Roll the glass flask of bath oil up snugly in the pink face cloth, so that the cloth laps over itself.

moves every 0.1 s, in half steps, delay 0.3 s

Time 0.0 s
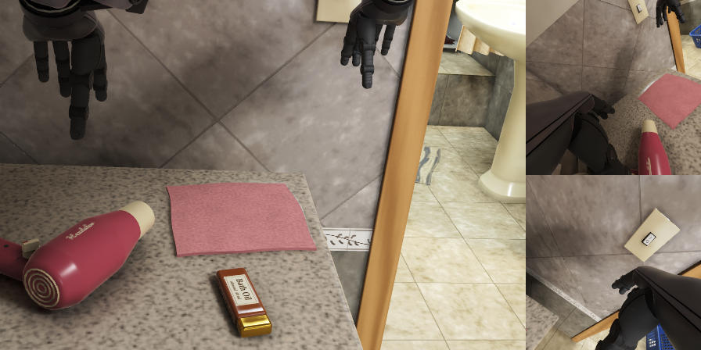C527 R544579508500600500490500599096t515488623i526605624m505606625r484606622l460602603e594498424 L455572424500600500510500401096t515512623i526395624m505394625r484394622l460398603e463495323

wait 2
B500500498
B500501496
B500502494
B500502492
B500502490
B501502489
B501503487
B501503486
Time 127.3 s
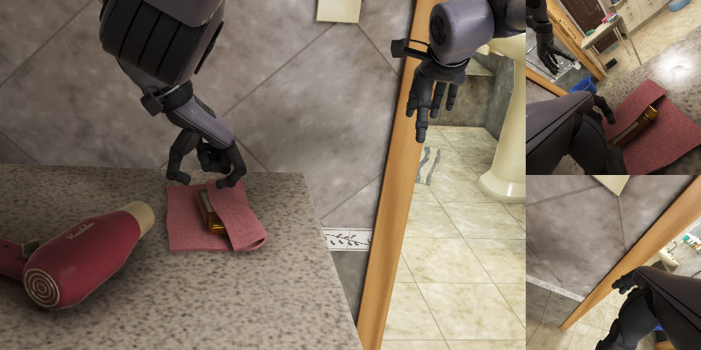C527 R574602512500600500513500599096t515488623i526605624m505606625r484606622l460602603e603520418 L486618469494600499402494479025t515481609i523426610m505457574r489460566l473463559e480539395

L508498490507500466500t500502502
L506498489506500468500
L504498496505500479500t500501501
hold
L500500500499500499500
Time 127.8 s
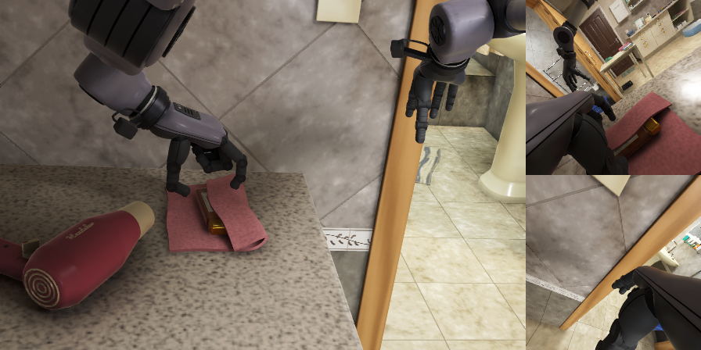C527 R574602512500600500513500599096t515488623i526605624m505606625r484606622l460602603e603521418 L490617467527596506406527480038t515490616i524417618m505457574r489460566l473463559e473534398

hold
hold
hold
hold
L510512502
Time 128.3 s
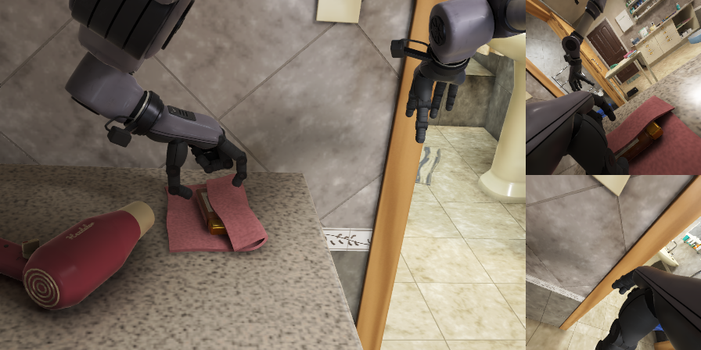C527 R574602512500600500513500599096t515488623i526605624m505606625r484606622l460602603e603520418 L490617467530595506407531480039t515491616i524417618m505457574r489460566l473463559e473534399

L517524504
L518530505
L514526503
L511516503
L515508502
L515502502
L515502502
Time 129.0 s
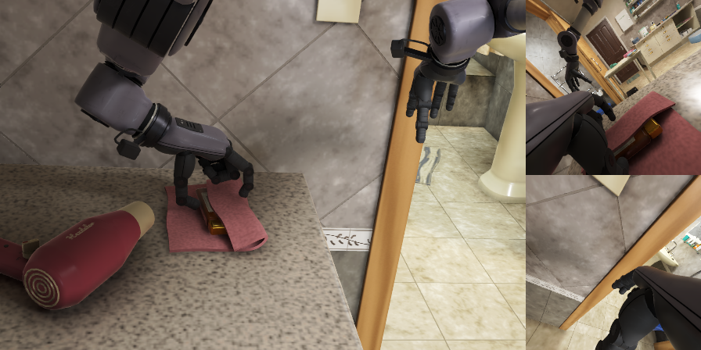C527 R574602512500600500513500599096t515488623i526605624m505606625r484606622l460602603e603520418 L493622468530595506407531480039t515491616i524417618m505457574r489460566l473463559e478534404

L514500503
L515500505
L514500503
L514500503
L510500502
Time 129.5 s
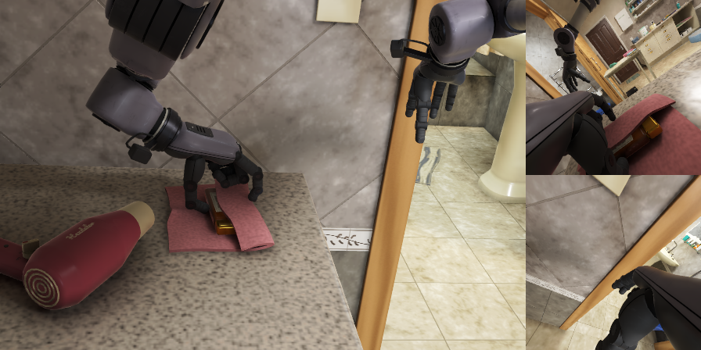C527 R574602512500600500513500599096t515488623i526605624m505606625r484606622l460602603e602520418 L497623468530595506407531480039t515491616i524417618m505457574r489460566l473463559e480535404

hold
hold
hold
hold
hold
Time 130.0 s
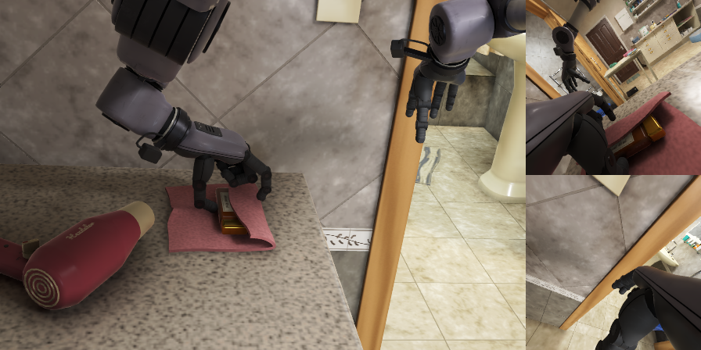C527 R574602512500600500513500599096t515488623i526605624m505606625r484606622l460602603e602520418 L499623469530595506407531480039t515491616i524417618m505457574r489460566l473463559e481536404

hold
L499498499
L493482498498500507500t500496495i500504495
L487468498498500515500t500492492i499507492
L490468498496500525500t500490493i499509493
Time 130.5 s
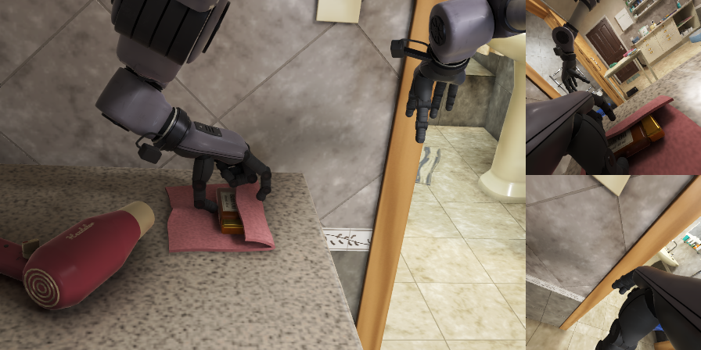C527 R574602512500600500513500599096t515488623i526605624m505606625r484606622l460602603e602520418 L499623469530595506407531480039t515491616i524417618m505457574r489460566l473463559e481536403

L497478500493500531500t500490497i499509497
L501490501493500536500t501495499i500505499
L500500503493500539500t501489497i499511496m500500498r500500498l500499498
L499504501493500539500t500499500i500502500m500499500r500501500l500500501
L497504503493500536500t499500500i500502500m500500501r500501500l500500501
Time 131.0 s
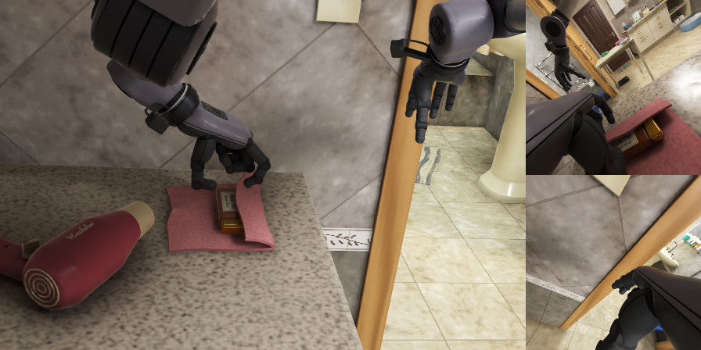C527 R574602512500600500513500599096t515488623i526605624m505606625r484606622l460602603e602520418 L497617468511599502403512480022t515479609i523428610m505457574r489460566l473463559e479538394

L497502503495500524500t500494499i499508498m500500499r500500498l500500499
L499502501498500510500t500501500i500499501m500500501r500499500l500499500
Lt500502501l500500501
Lt500504501m500500501l500500501
Lr500500501
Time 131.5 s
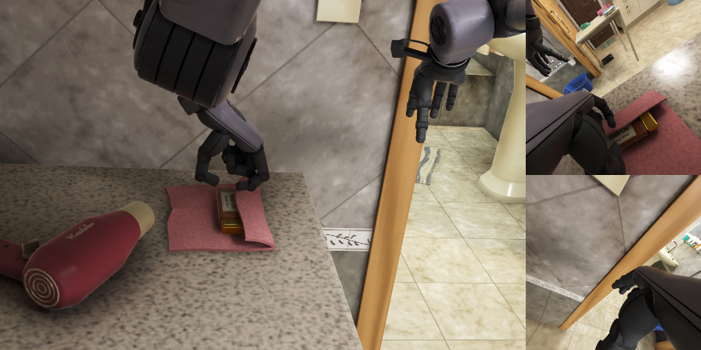C527 R574602512500600500513500599096t515488623i526605624m505606625r484606622l460602603e602520418 L495617469484599497404483480010t516472607i522438607m505456573r489460564l473462559e488542392

hold
hold
L503512500
L501522501
L499524501
L492520500
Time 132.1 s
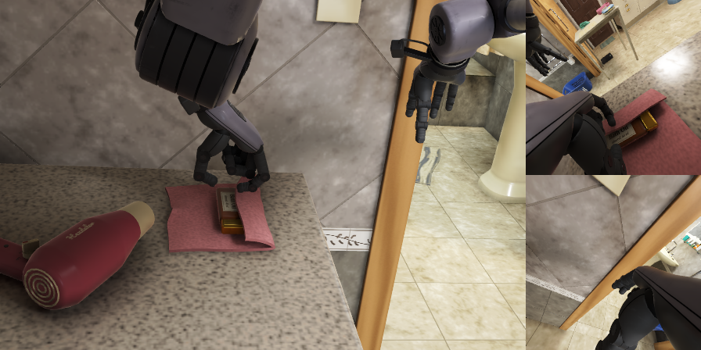C527 R574602512500600500513500599096t515488623i526605624m505606625r484606622l460602603e602520418 L495618469483599497404483480017t516476608i523432610m505456574r489460566l473462560e488542392

L486512497
L480504496
L476502495i500499500
L476502495
L478502493
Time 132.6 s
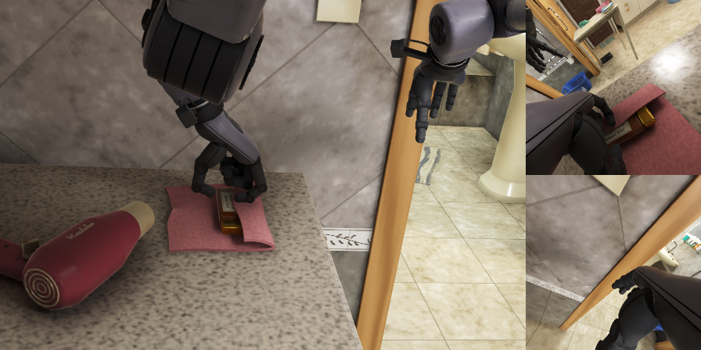C527 R574602512500600500513500599096t515488623i526605624m505606625r484606622l460602603e603520418 L493622468484599497404483480016t516476608i523432609m505456574r489460566l473462560e489542394

L478502493i500500501
L485502495
L492502497
hold
hold
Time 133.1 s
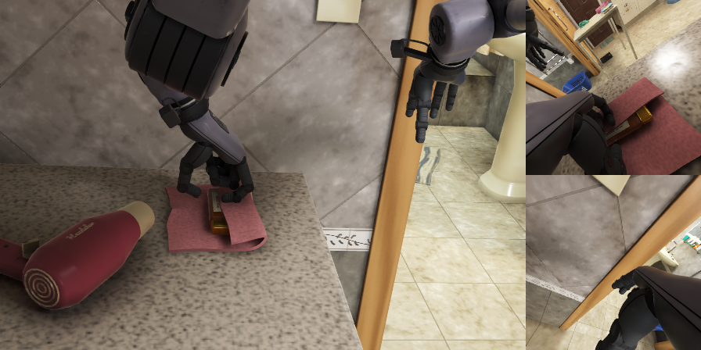C527 R574602512500600500513500599096t515488623i526605624m505606625r484606622l460602603e602520418 L489622467484599497404483480017t516476608i523431609m505456574r489460566l473462560e486541394

L507502502
L515502502
L522502504
L522502504
L522502504i500498501
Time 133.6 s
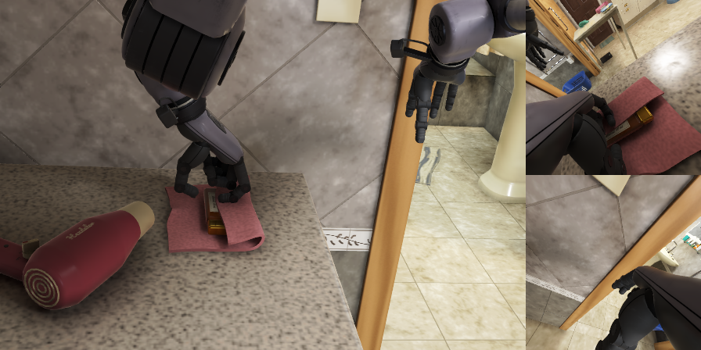C527 R574602512500600500513500599096t515488623i526605624m505606625r484606622l460602603e602520418 L488622468484599497404483480017t516476608i523432609m505456574r489460566l473462560e485541394

L522500504
hold
hold
hold
L500500500i500501499
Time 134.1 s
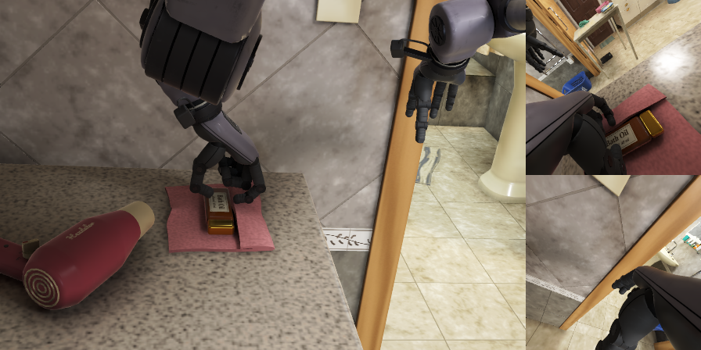C527 R574602512500600500513500599096t515488623i526605624m505606625r484606622l460602603e602520418 L494622468484599497404483480017t516476608i523431610m505456574r489460566l473462560e489542394

hold
hold
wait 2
L481490503500506500500
L462482503500512500500
L442486502
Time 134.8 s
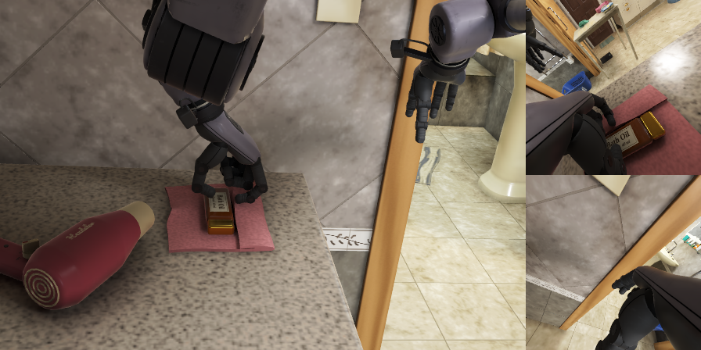C527 R574602512500600500513500599096t515488623i526605624m505606625r484606622l460602603e602520418 L494622469483599497404483480017t516476608i523432609m505456574r489460566l473462560e490542394

L436500496
L446514495
L461524495
L475530499
L480530499
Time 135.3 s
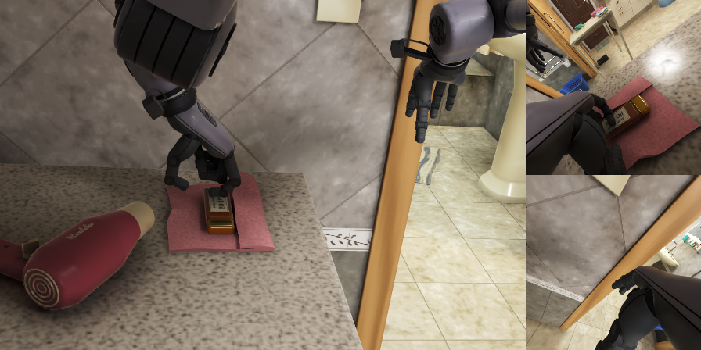C527 R574602512500600500513500599096t515488623i526605624m505606625r484606622l460602603e603520418 L483621468483599498403483485017t516476608i523432609m505456574r489460566l473462560e483539396

L476524503
L469524501i500499502
L464522503
L462522503i500500503
L470514509500500506500
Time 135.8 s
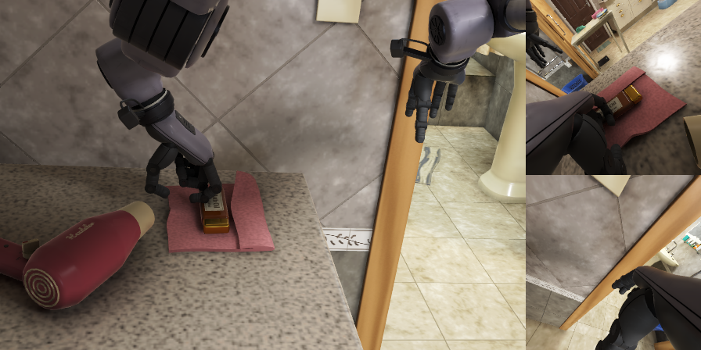C527 R574602512500600500513500599096t515488623i526605624m505606625r484606622l460602603e603520418 L477625469486599498402486485017t516476608i523432607m505456574r489460566l473462560e481537402

L470496514
L478482506
L493470498
L499476496i500500499
hold
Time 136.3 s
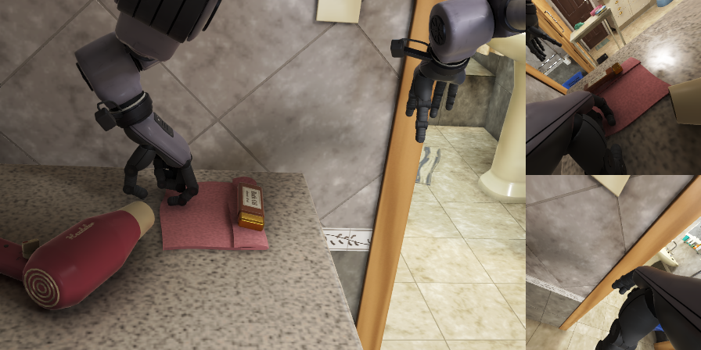C527 R574602512500600500513500599096t515488623i526605624m505606625r484606622l460602603e603521418 L468627471484599498402484485017t516476608i523431610m505456574r489460566l473462560e480533410

L501498501
hold
L504500499500500497500t500502500i500498500
L519496494502500487500t500506500i501495500
L536492489504500478500t500509501i501492501
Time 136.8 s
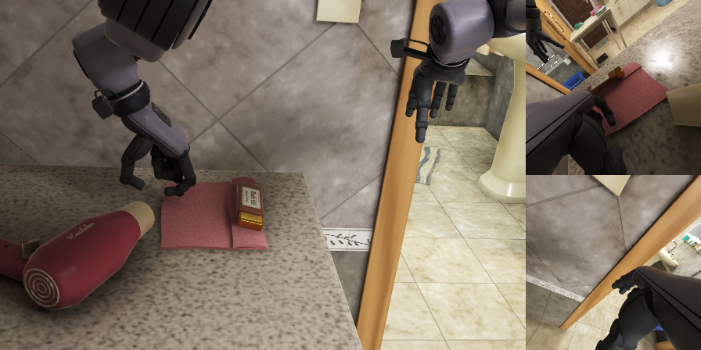C527 R574602512500600500513500599096t515488623i526605624m505606625r484606622l460602603e603520418 L467623471483599498403483485017t516476608i523431609m505456574r489460566l473462560e478533406

L546490485504500469500t500510505i501490505
L550488487504500466500t500509507i501491508
L549490488504500466500
L547492487506500468500t500503503i500497503
L550498487504500469500
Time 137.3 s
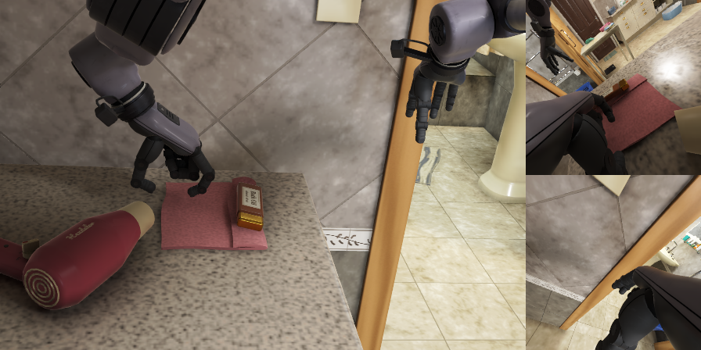C527 R574602512500600500513500599096t515488623i526605624m505606625r484606622l460602603e603520418 L477621468503600501401503485035t515488613i524419615m505456574r489460566l473462560e475534402

L549504488503500473500
L547512492502500479500
L541516492502500485500
L531514496
L527510500
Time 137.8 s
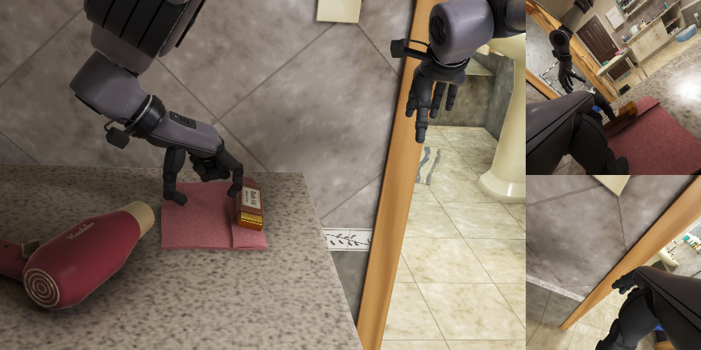C527 R574602512500600500513500599096t515488623i526605624m505606625r484606622l460602603e602520418 L490620466526597504405526485039t515490616i524416618m505456574r489460566l473462560e476534402

L521504502
L518502502
L515500502
L515500502
L510500502
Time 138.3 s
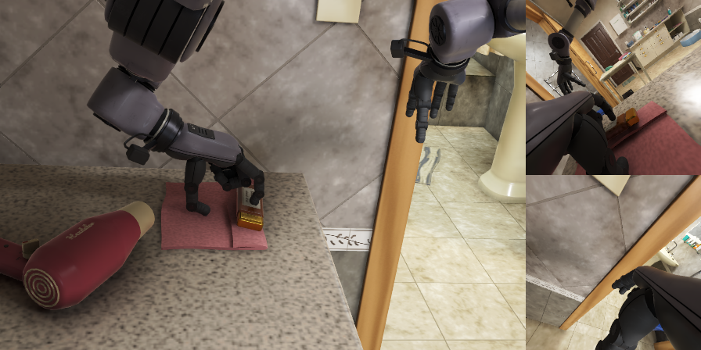C527 R574602512500600500513500599096t515488623i526605624m505606625r484606622l460602603e602520418 L498623466530595505406531486039t515490616i524416618m505456574r489460566l473462560e480536403

L504500502
hold
hold
L500476506498500507500t500498498i500502498
L504454513496498517500t500497500i500502500
L510454520495490527500t500491499i499509499m500500498r500500498l500500498
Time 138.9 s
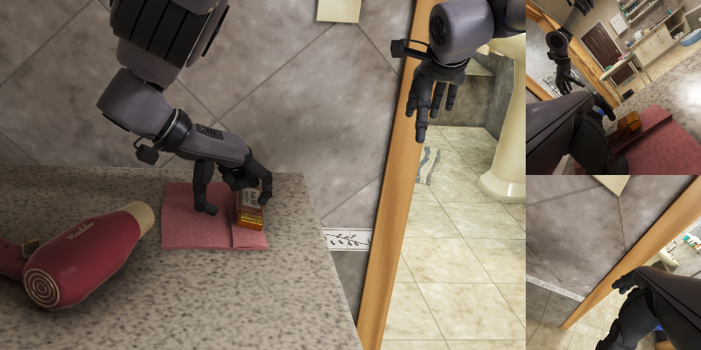C527 R574602512500600500513500599096t515488623i526605624m505606625r484606622l460602603e602520418 L500623466530595505406531486039t515491616i524416618m505456574r489460566l473462560e481537402

L521470526493482531500t500499498i500501498m500500499r500501500l500501500
L528478531493480531500t500495499i500505498m500500499r500500499l500500499
L526482531496482528500t500491499i499509498m500500497r500500497l500500498
L516488521498488518500t500502500i500498500m500500501r500500501l500500501
Lt500500499i500500499m500501500r500499500l500500501
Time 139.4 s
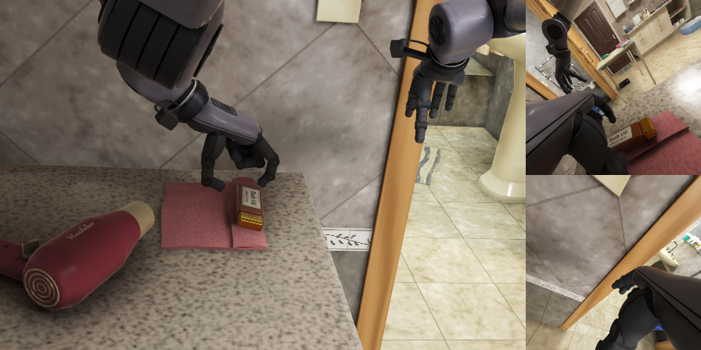C527 R574602512500600500513500599096t515488623i526605624m505606625r484606622l460602603e602520418 L501615470514599502403514479030t515484615i523423616m505456573r489460565l473462559e481539394

Lt500508499i501493499m500500503r500500502l500500502
hold
L500504497t500504499
L502520487500506500500
L502540476500512500500i500499500
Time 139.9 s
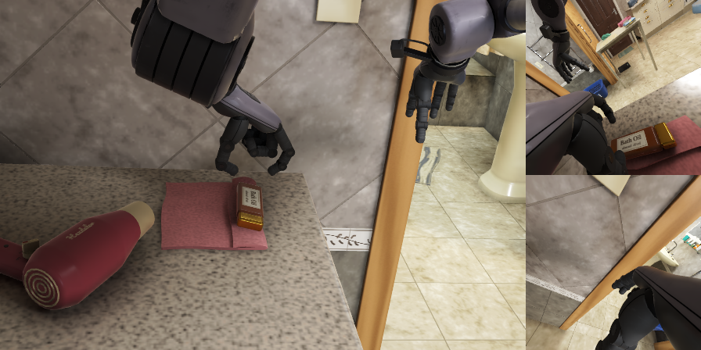C527 R574602512500600500513500599096t515488623i526605624m505606625r484606622l460602603e602520418 L504612474500600500405500470029t515484613i523424614m505457573r489460565l473462559e488542393

L502550476500512500500
L502546485500508500500
L502540493
L501536499
L500522500
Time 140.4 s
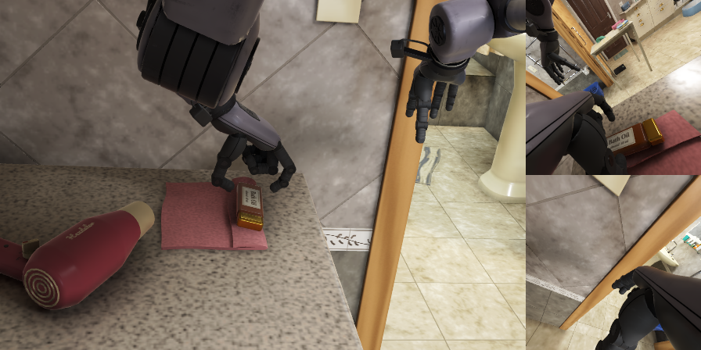C527 R574602512500600500513500599096t515488623i526605624m505606625r484606622l460602603e602520418 L505620470500600500403501476035t515488612i524420614m505456575r489460566l473462560e490542394

hold
hold
hold
Lt500498498i500502498
Lt500495497i500505496
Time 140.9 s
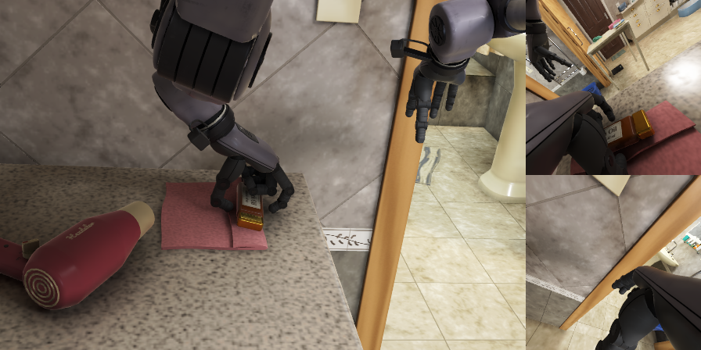C527 R574602512500600500513500599096t515488623i526605624m505606625r484606622l460602603e602520418 L505626470500600500403500477035t516488612i524420614m505456575r489460566l473462560e492542396

Lt500495497
Lt500496498i500504498
Lt500496499i500503499
Lt500494500i500505500
Li500505500
Lt500500499i500501500
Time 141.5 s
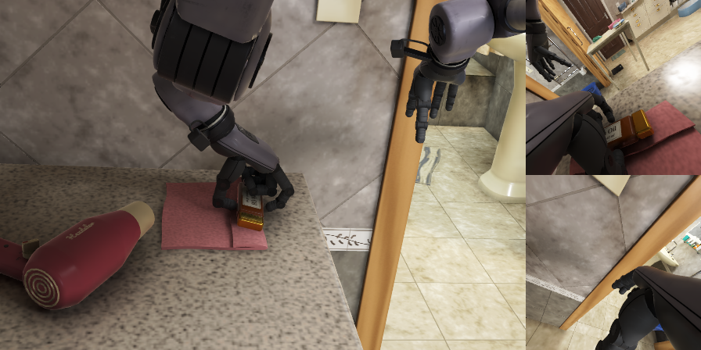C527 R574602512500600500513500599096t515488623i526605624m505606625r484606622l460602603e602520418 L505626469500600500403500477026t516482608i523426610m505456575r489460566l473462560e492542396

Lt501494498i500507497m500500498r500500499l500500499
Lt501487496i499513494m500500497r500500497l500500497
Lt502482495i499517493m500500497
Lm500500497r500500497l500500497
Lm500500497r500500497l500500498
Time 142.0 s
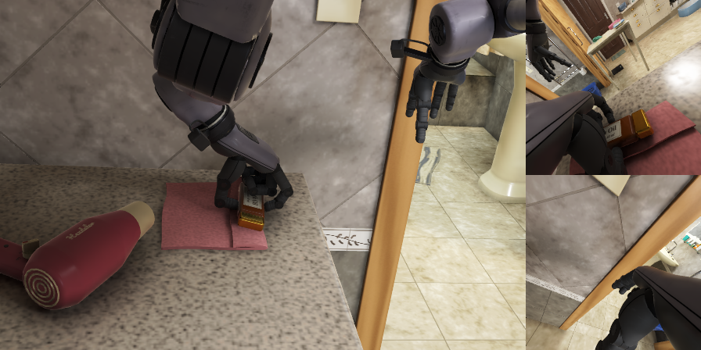C527 R574602512500600500513500599096t515488623i526605624m505606625r484606622l460602603e602520418 L505626469500600500403500477021t515479608i523429609m505456573r489460565l473462558e492542396

Lm500500497l500500498
Lt503483495m500500497r500500497l500500498
L497498500m500500497l500499498
L485482498500498500500m500500497r500499497l500499498
L466470496500496500500
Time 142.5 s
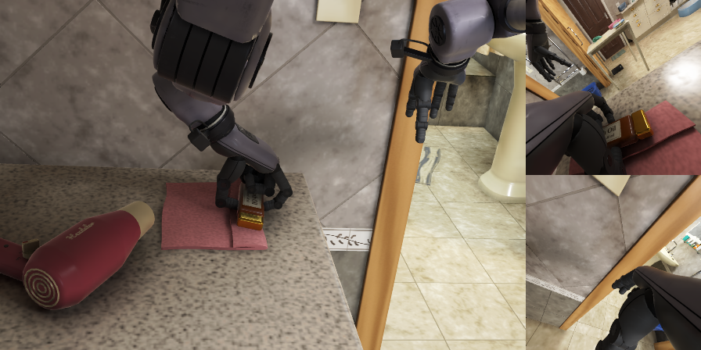C527 R574602512500600500513500599096t515488623i526605624m505606625r484606622l460602603e602520418 L505626469500600500403500477020t514478609i523429609m505456568r489460560l473462555e492542396

L444476492500492500500t503483494m500500497r500499498l500499498
L430490491500490500500
L424498488500486500500
L428502490500486500500m500499499r500498499l500499499
L444514492
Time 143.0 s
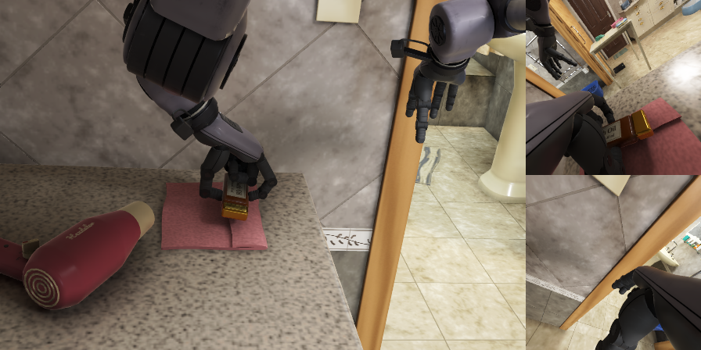C527 R574602512500600500513500599096t515488623i526605624m505606625r484606622l460602603e602520418 L495622468500600500404500472020t514478609i523429609m505456564r488459557l472461552e483540392

L465524497
L486518499
hold
hold
hold
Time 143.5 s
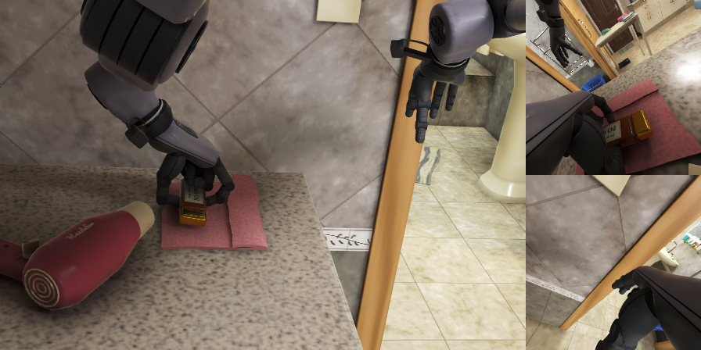C527 R574602512500600500513500599096t515488623i526605624m505606625r484606622l460602603e602521418 L483625466500600500406500466021t514478609i523429609m505455563r488457556l472460551e477538393

L500500500
L500504500
L500508500
L501510501
L500506500
hold
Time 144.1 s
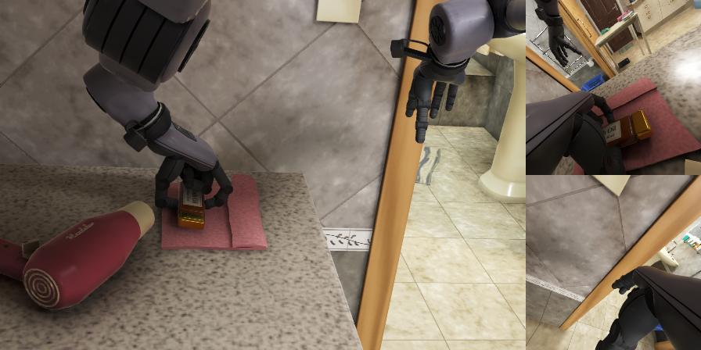C527 R574602512500600500513500599096t515488623i526605624m505606625r484606622l460602603e602520418 L482626466500600500406500467021t514478609i523429609m505455563r488457556l472460551e478538394

hold
L500502500
Lt503483494
Lt502488496i499511496m500500503r500501502l500501502
Lt502498499i500501499m500501506r500503506l500501504
Lt501506501i500494501m500501510r500502506l501502507
Lt502506500i501493501m500501508r500502507l500502507
L500502500t501506500i501494501m500500505r500500505
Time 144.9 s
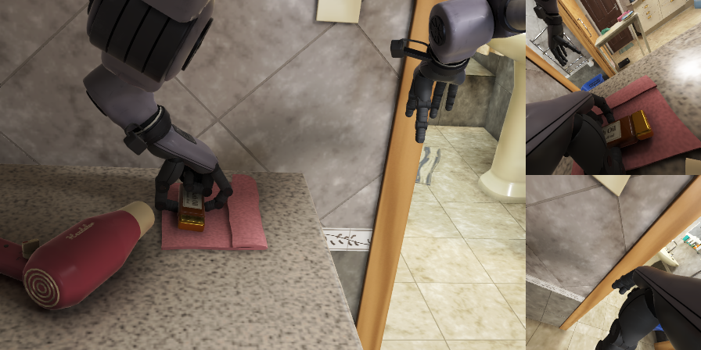C527 R574602512500600500513500599096t515488623i526605624m505606625r484606622l460602603e602520418 L482627466500600500406500467021t514478609i523429609m505455564r488458557l472460552e478538395

Lt500502499i500498500r500500504
hold
Lt500499500i500501500
hold
hold
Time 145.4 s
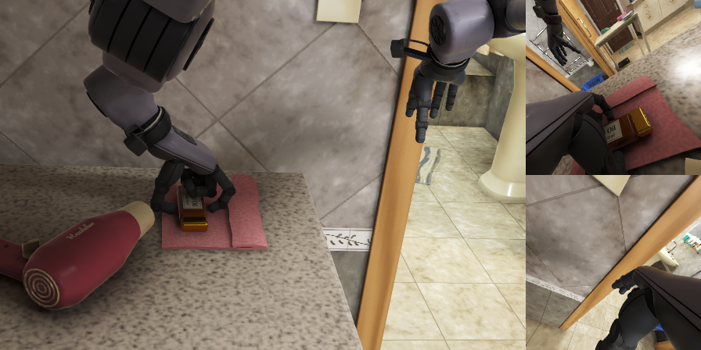C527 R574602512500600500513500599096t515488623i526605624m505606625r484606622l460602603e602520418 L482627466500600500406500467030t515485608i524422609m505456574r489460566l473463560e478538395

hold
L500496500
L501478501
L503460503500502500500
L508462503500512500500
L513476505500524500500
L518488508499530499500
L517492509497530500500
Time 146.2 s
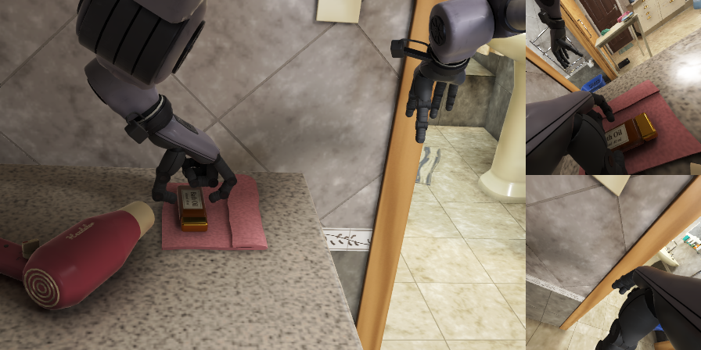C527 R574602512500600500513500599096t515488623i526605624m505606625r484606622l460602603e602520418 L483621467500600500405500470030t516484609i524423609m505456574r489460566l473463560e476537392

L511496506499520501500
hold
hold
hold
L518500502500500492500t500499500i500502500
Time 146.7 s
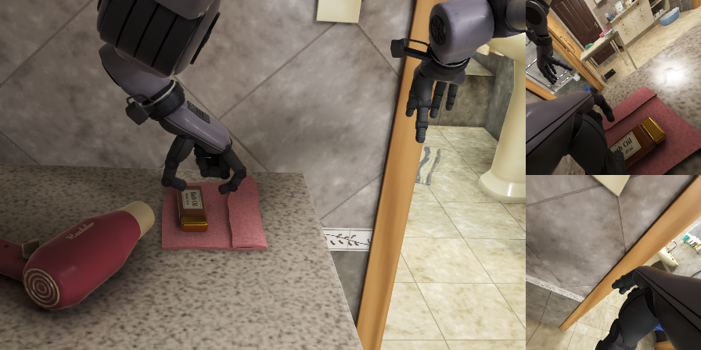C527 R574602512500600500513500599096t515488623i526605624m505606625r484606622l460602603e602520418 L486619468500600500401500489030t516484609i524423609m505456574r489460566l473463560e479537398

L534502504502500485500t500496500i500505500
L542504505502498482500
L541506503502498479500t500495500i500505500
L538508503502500476500t500495500i500504500
L532512506502500476500
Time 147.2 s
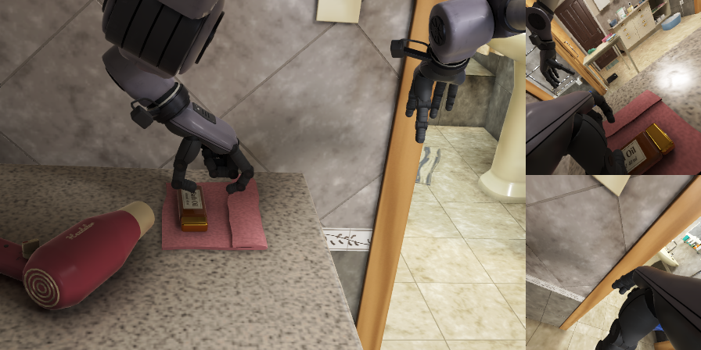C527 R574602512500600500513500599096t515488623i526605624m505606625r484606622l460602603e602520418 L492620469508600501401508489025t516481609i523427609m505456574r489460566l473463560e481537400

L521510502501500483500t500497500
L508504500t500499499i500504499r500500499l500500499
Lt500502500i500501500r500501500l500499500
Lt500501500l500500501
Lt500499500l500500501
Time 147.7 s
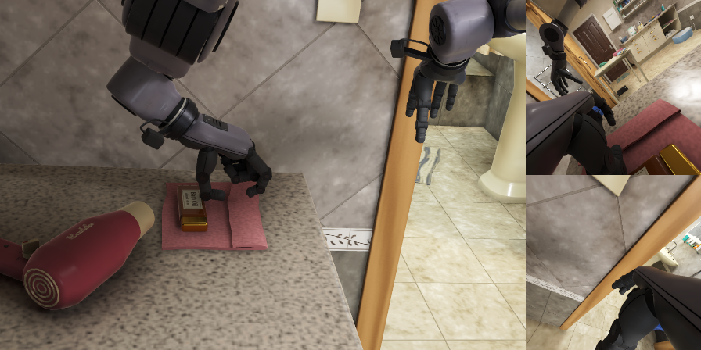C527 R574602512500600500513500599096t515488623i526605624m505606625r484606622l460602603e602520418 L499622470524597502404524489017t516476609i523431609m505456574r489460566l473463560e483536405

L500500500
L499500499500500503500i500499500r500499500
L492498500499500514500
L483498499497500527500
L477498499497500535500
L477498499497500538500
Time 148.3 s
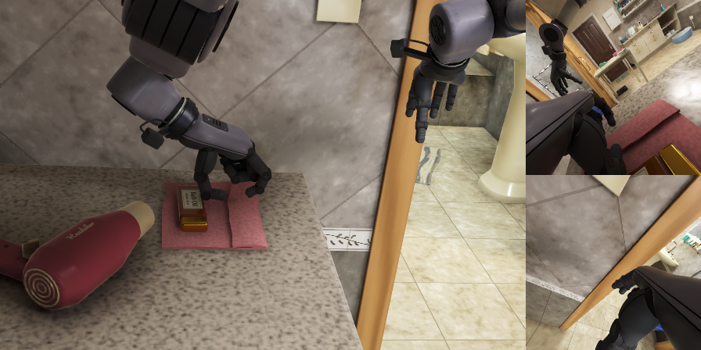C527 R574602512500600500513500599096t515488623i526605624m505606625r484606622l460602603e602520418 L498622469520598502403520489017t516476608i523432609m505456574r489460566l473462560e483537404

L477498499497500538500
L479498498496500537500
L479500498496500537500
L479504498496500537500
L479518500497500532500
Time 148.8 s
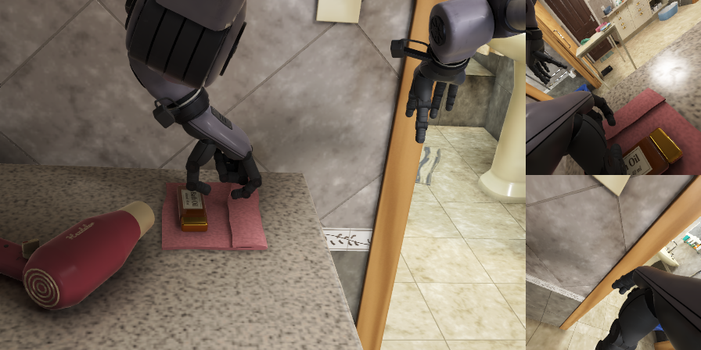C527 R574602512500600500513500599096t515488623i526605624m505606625r484606622l460602603e603520418 L491621469488599498401488488017t516475608i523431609m505456574r489460566l473462560e487540397

L479530500497500530500
L477526499
L483510496
L492496497500502500500
L509490498500502494500i500500501
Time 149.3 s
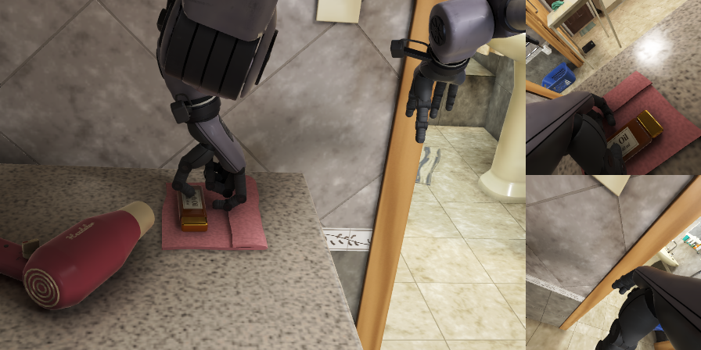C527 R574602512500600500513500599096t515488623i526605624m505606625r484606622l460602603e602520418 L485625469464593495408463489017t516475608i523432609m505456574r489460566l473462560e494542398

L524490500502500482500
L531492501503500470500
L534496502503500465500
L538496503504500463500
L540496502503500462500
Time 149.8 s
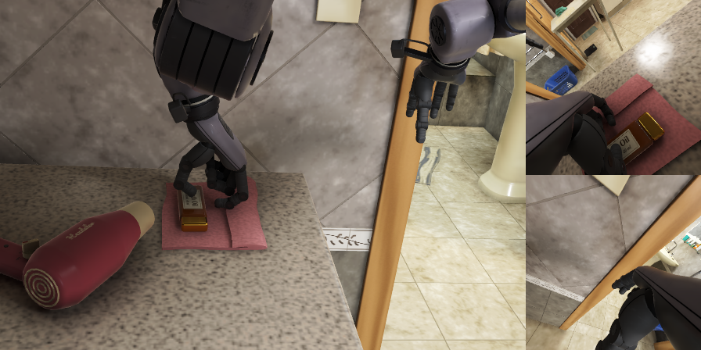C527 R574602512500600500513500599096t515488623i526605624m505606625r484606622l460602603e602520418 L487624468471596496405471489017t516475608i523431610m505456574r489460566l473462560e492542397

L537498502505500461500
L527506503505500461500
L518516502503500465500
L511524503502498476500
L506524500
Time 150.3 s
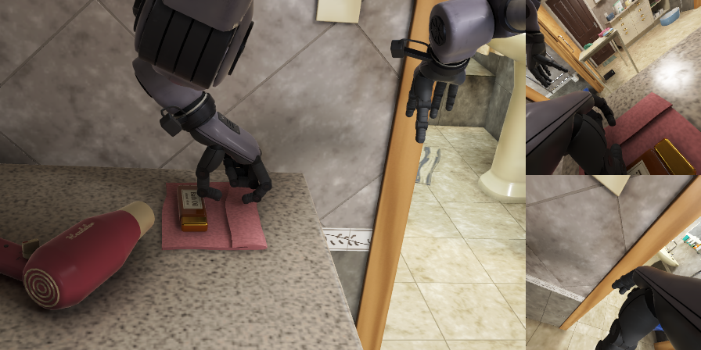C527 R574602512500600500513500599096t515488623i526605624m505606625r484606622l460602603e603520418 L499624469506600500401506489017t516475608i523431610m505456574r489460566l473462560e486539401

L502526490
hold
L501504499t500502502
Lt499503502
hold
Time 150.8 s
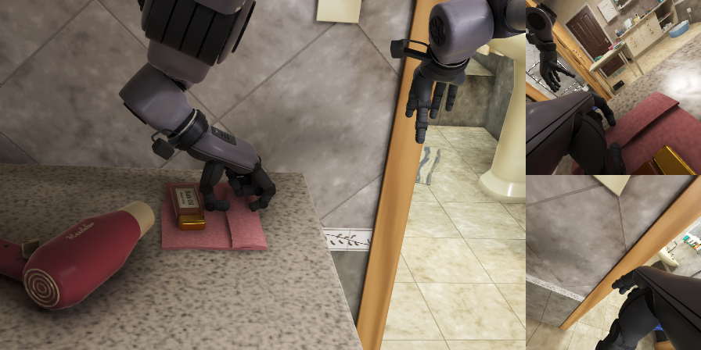C527 R574602512500600500513500599096t515488623i526605624m505606625r484606622l460602603e602520418 L501627470517599502402517488015t516474607i523431610m505456574r489460566l473462560e487537407

Lt499504503
hold
hold
L500488497498502513500t499504503
L496474496496502528500
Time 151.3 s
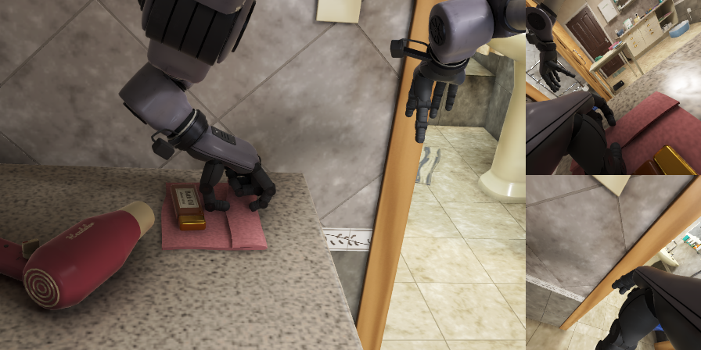C527 R574602512500600500513500599096t515488623i526605624m505606625r484606622l460602603e602520418 L501627470517599502402517488015t516474607i523431610m505456574r489460566l473462560e487537407

L483476494496500537500t499504502
L466482496497500538500t500500499
L456488494497500538500t500498499
L456492494497500538500t500497499
L459504494496500537500t500498499
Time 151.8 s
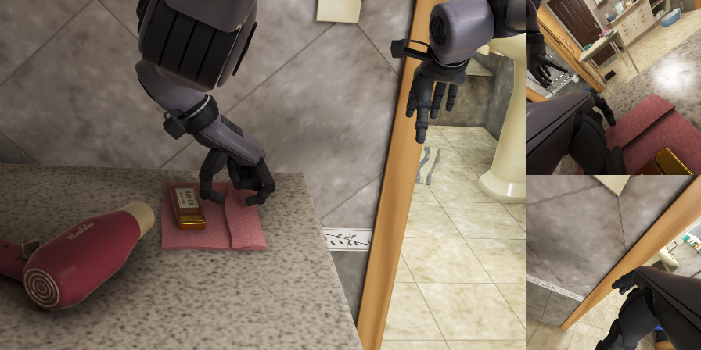C527 R574602512500600500513500599096t515488623i526605624m505606625r484606622l460602603e603520418 L498623469497600499401497489020t515479610i523431610m505456574r489460566l473462560e488540399

L463516496497500532500
L468520497498500524500
L472518496498500515500
L473512497500500508500
L478504496
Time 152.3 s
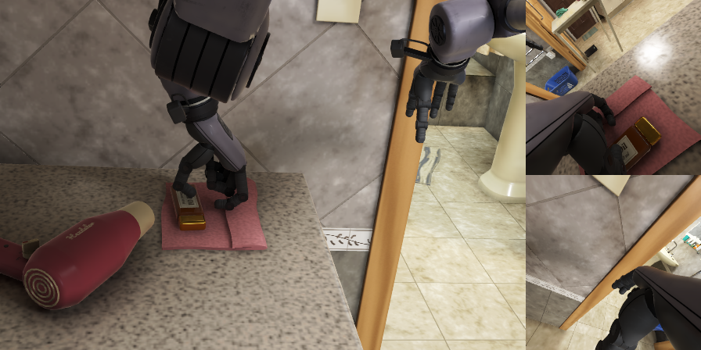C527 R574602512500600500513500599096t515488623i526605624m505606625r484606622l460602603e602520418 L486624467468595496406467489017t515476609i523431610m505456574r489460566l473462560e491542396

L493496498501500499500
L513490502502500493500
L528488504502500482500
L537492504503500470500
L539494505503500465500
